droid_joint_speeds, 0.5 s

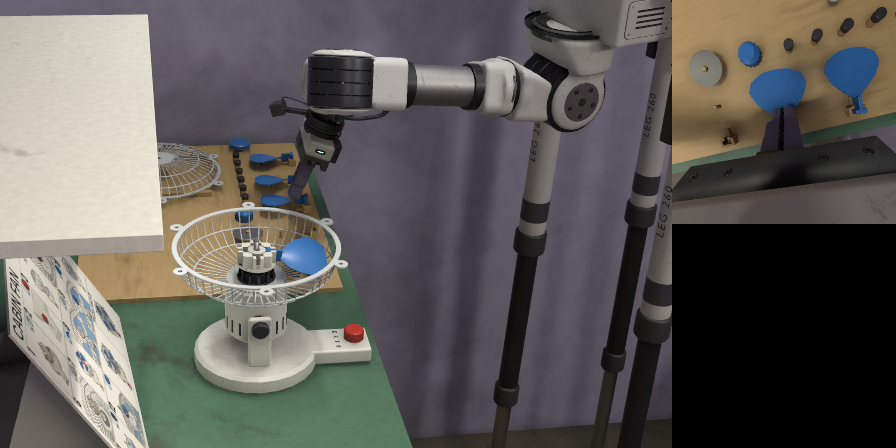R joints 4 99 108 124 -68 -76 -110, 485 -382 49, 31 -14 -94, -40 -92 0, 3. Torso joints 656. Base. Camera 1358 1205 930, -46 -76 -46, -87 50 4

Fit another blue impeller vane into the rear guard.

[-0.43, 0.21, -0.28, 0.17, -0.27, 0.00, 0.29, 1.00, 0.003, 0.000, 0.000, 0.000]
